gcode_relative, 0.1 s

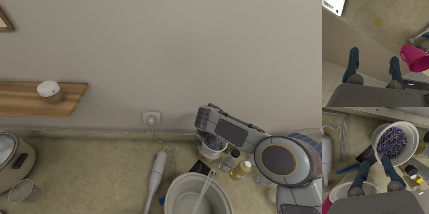R 493 -306 195, 1 -16 -99, 7 -98 16, 28. L 313 387 421, 0 0 -100, 0 -100 0, 72. Base. Camera 236 -23 777, 65 -20 -74, -29 -96 0

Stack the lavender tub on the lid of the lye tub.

T1 G91 G1 X-3.5 Y6.1 Z6.5
